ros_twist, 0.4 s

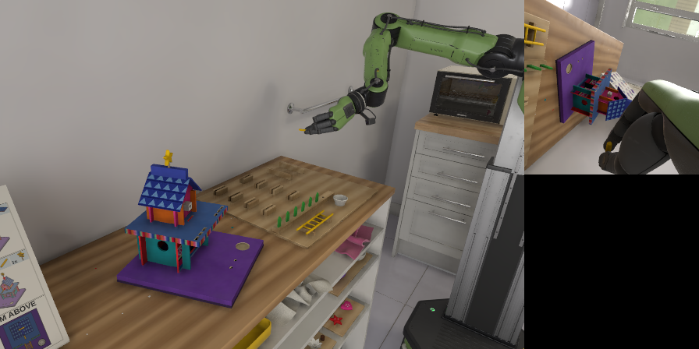R 523 -538 1133, 35 -84 -42, 91 41 -7, 0, tips 15 38 124, 16 55 125, 6 44 69, -10 41 62. Base. Camera 1447 -15 1439, -74 -55 -39, -61 79 3

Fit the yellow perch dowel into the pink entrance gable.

twist: {linear: {x: 0.000, y: 0.000, z: 0.000}, angular: {x: 0.00, y: 0.00, z: 0.00}}
gripper: {position: 0.000}
thumb: {thumb_x: 0.000, thumb_y: 0.000, thumb_z: 0.000}
index: {index_x: 0.000, index_y: 0.000, index_z: 0.000}
middle: {middle_x: 0.000, middle_y: 0.000, middle_z: 0.000}
ring: {ring_x: 0.000, ring_y: 0.000, ring_z: 0.000}
cmd_vel: {linear: {x: 0.075, y: 0.000}, angular: {z: -0.001}}
